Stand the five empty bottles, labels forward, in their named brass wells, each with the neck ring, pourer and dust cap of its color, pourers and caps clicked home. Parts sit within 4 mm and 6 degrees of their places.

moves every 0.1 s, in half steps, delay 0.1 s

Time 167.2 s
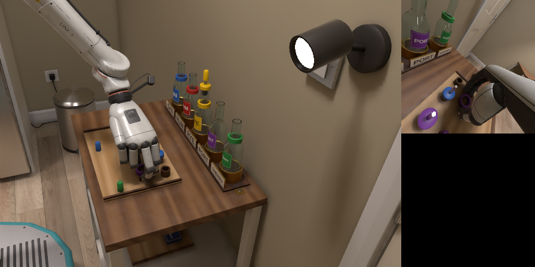C534 R467664447501600499555498417046t522532677i534597678m509601678r486557594l470555585e378524450

Rt499507500i500493500
Rt499507499i500493499
Rt500505499i500497499m500498500
Rt500508498i499496499m500496499r500500497l501501498
Rt501512497i499495498m500495498r500500496l501501496
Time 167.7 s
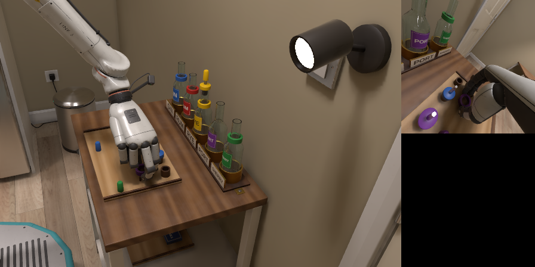C534 R467664447501600499555498417040t522535677i534591679m509601678r486557594l470555585e378524450

R497498497t501512497i499494498r500500496
R497480497t500511498i499491498m500498500r500500496l501501496
R500458500t501508499m500500501r500500496l501501496
R507432504500498500500t501505499i498492498r500500496
R519418509501494501500t502506499m500499500r500501496l500501497
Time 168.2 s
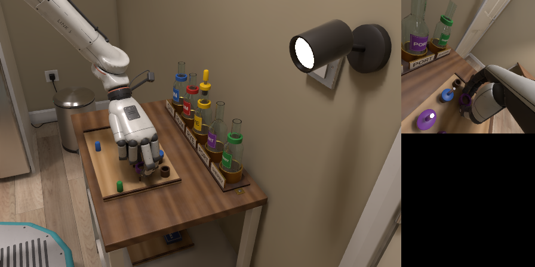C534 R467658447501600498555498417036t521538677i535592679m509597677r486557587l470557578e373521448

R537416515501488501500t502508499i498492498r500501496l500501497
R553424522500482500500t503510498r499501496l500501497
R565432524500478500500r499501497l500501497
R569436528500478500500i499491498r499501497
R569436528500478500500m500499499r500502498
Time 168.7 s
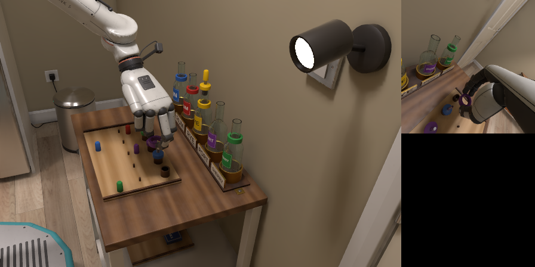C534 R480637452501600498567498426035t521538677i534593679m509596677r486558581l469559573e371519446

R569436528501476499500l500501499
R570434527501476499500r500502499
R569436528501476499500
R569436528501476499500
R569436528503476497500
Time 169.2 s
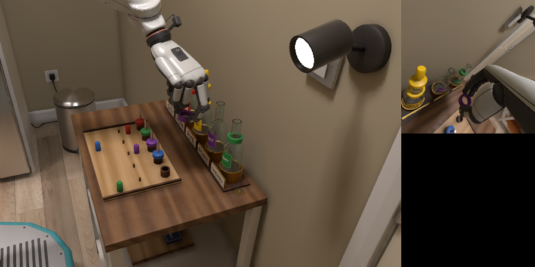C534 R500619460500600498582499443035t522538677i535593679m509595676r486560580l469560572e377523447

R569436528503478497500
R568442527501478499500
R562474524501480499500
R549510518503484497500
R529532510501490496500
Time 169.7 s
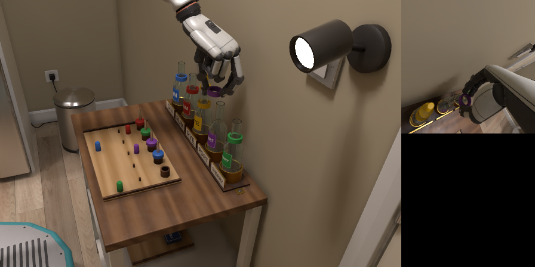C534 R518608468500600499592500460035t522538677i535593679m509595676r486560580l469560572e388530449

R509534502
R497522500
R497506500501500499500t502510498i498490497m500498500
hold
hold
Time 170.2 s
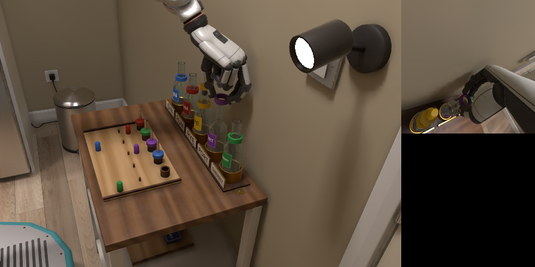C534 R521613469501600499593498463034t522538677i534591679m509595676r486560580l469560572e389531449

R497502500499500499500
R496504502496500499500
R496506504494500497500
R496506504494500497500
R496510502
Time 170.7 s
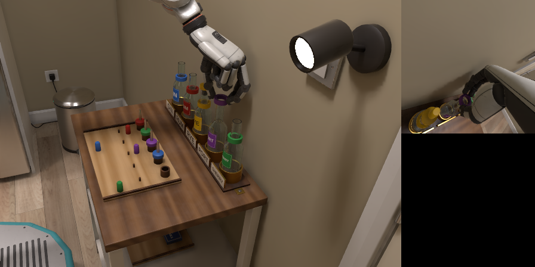C534 R520615469503600496593496463033t522538677i534591678m509595677r486560580l469560572e389531451

R497518500
R499532499
R499544499
R499550499
R496550499
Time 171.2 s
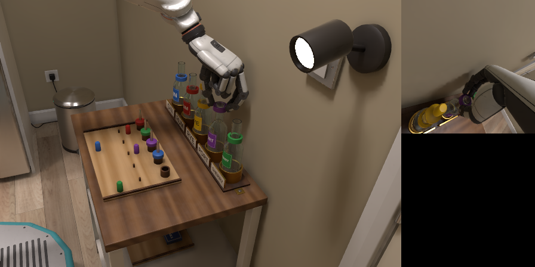C534 R520623470503600495593496463033t522538677i534591678m509595677r486560580l469560572e391533451

R496538499
R499522499
R499508499
hold
hold
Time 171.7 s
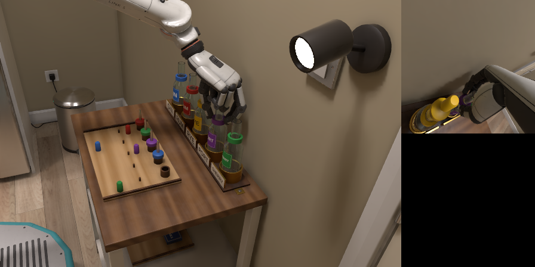C534 R520631469503600495593496464033t522538677i534591678m509595677r486560580l469560572e392534452

Rt502507499i499493498
Rt501502500i500498500m500499500
Rt500499500i500501500m500501500
Rt500499500m500502500
Rt500498500i500502500m500503500
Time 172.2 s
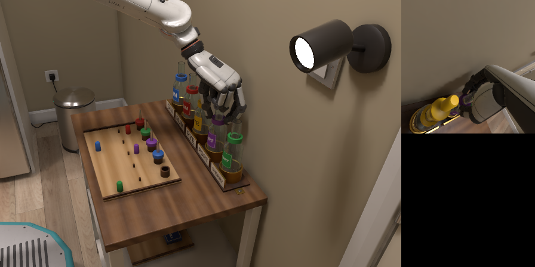C534 R520631469503600495593496463037t522536677i534593679m509596677r486560580l469560572e392534452

Rt500498500i500502500m500503500
Rt500495500i500507500m500506501r500499502l500499502
Rt500493500i499512500m500508501r500496504
Ri499509500m500506501r500498508l500498505
Ri500504499m500502500r500499506l501497508
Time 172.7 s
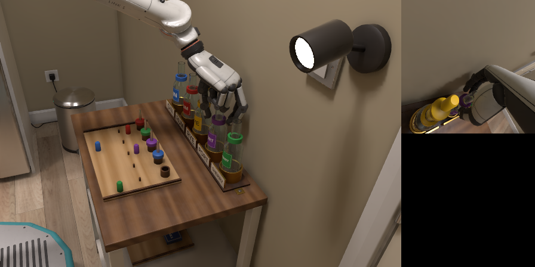C534 R520631470503600495593496463054t522529677i534604679m509605678r486557584l468558575e392534452

Rr500500504
Rr500500503l500500504
R499494499r500500503l501500502
R499476499r500500503l501500502
R499452499r500500503
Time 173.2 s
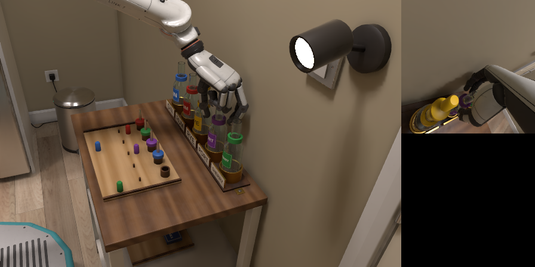C534 R520629469503600495593496463055t522528677i534604678m509605677r486557591l470556583e391534451

R499424499r500500503l500499502
R496408499
R479406497
R457426490l501500500
R436478484501500501500
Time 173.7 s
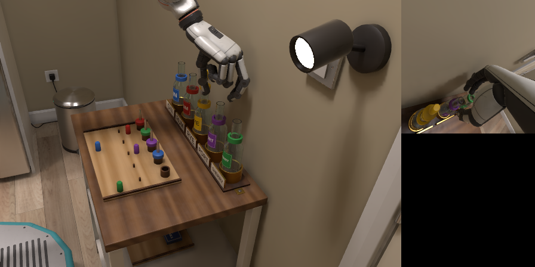C534 R516607468503600495593495463055t522528677i534604678m509605677r486557593l469555585e383527449

R421532479503500503500
R418564479
R420568481501500501500
R420570481503500503500
R421570479
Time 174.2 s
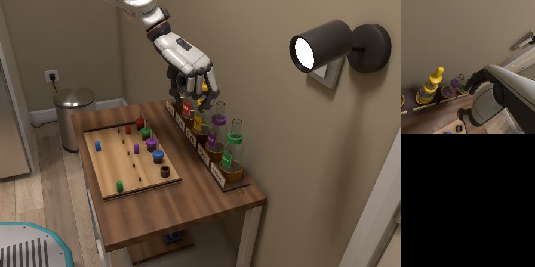C534 R494622464503600498593497464055t522528677i534604678m509605677r486557594l470555585e369518445

R424570479
R429568483501500501500
R441570487
R460570490501502501500
R479562494
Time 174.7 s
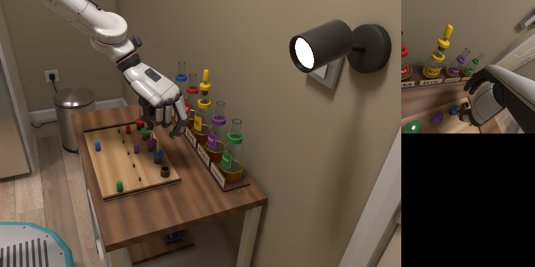C534 R478642460502600499593498463055t522528677i534604678m509605677r486557594l470555585e365516444

R490544496
R497524497
R499506499
hold
hold
R499514499t499504499i500496500m500496500
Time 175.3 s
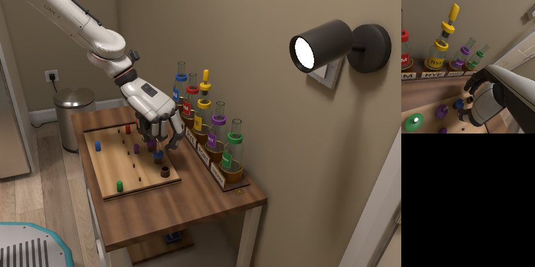C534 R477648459502600499593498463055t522528677i534604678m509604677r486557594l470555585e368518445

R498530496t500505499i499499500m500499500r500500499l500500499
R498538496t500502500i500499500m500499500r500500501l500501500
R499534499r500500501l500501500
R499532499t500503500i500497500m500498500r500500499l500500499
R499526499t499500500i499500500m500501500r499500500l500499500
